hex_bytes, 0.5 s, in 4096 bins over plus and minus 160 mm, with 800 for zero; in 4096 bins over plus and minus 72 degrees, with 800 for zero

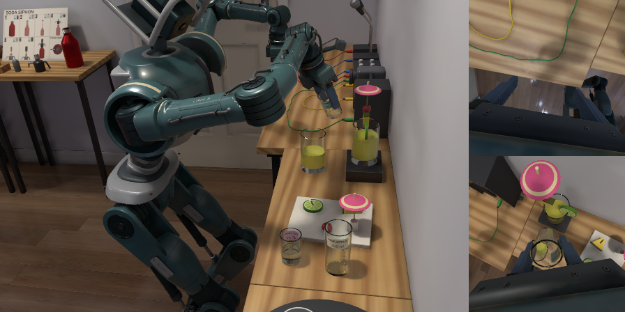R 217 508 1182, 38 91 16, 40 -1 -92, 49. L 114 560 1531, 0 100 0, -24 0 -97, 110. Base. Camera 742, -4 49 87, 100 8 0

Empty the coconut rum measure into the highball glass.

659D1D6567DD78188EA49800800800800800800000800800800
